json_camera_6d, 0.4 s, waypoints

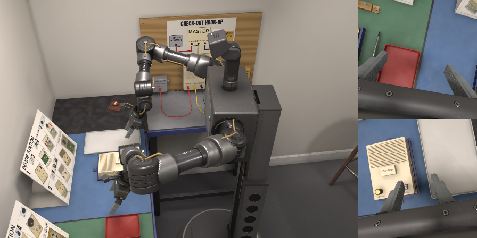R -266 68 1856, -48 73 49, -15 -62 77, 51. L -282 342 1525, -47 73 51, -14 -62 77, 110. Base. Camera 1382, 0 -78 -63
{"right": {"position": [-0.266, 0.068, 1.856], "rotation": [-0.864, -0.291, -0.410, -0.155, -0.622, 0.768], "gripper": 0.051}, "left": {"position": [-0.282, 0.342, 1.525], "rotation": [-0.873, -0.289, -0.392, -0.138, -0.624, 0.769], "gripper": 0.110}, "base": [0.000, 0.000, 0.000]}

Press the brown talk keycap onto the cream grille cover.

{"right": {"position": [-0.271, 0.033, 1.859], "rotation": [-0.876, -0.270, -0.400, -0.158, -0.623, 0.766], "gripper": 0.110}, "left": {"position": [-0.282, 0.343, 1.524], "rotation": [-0.873, -0.289, -0.393, -0.139, -0.625, 0.768], "gripper": 0.110}, "base": [0.000, 0.000, 0.000]}
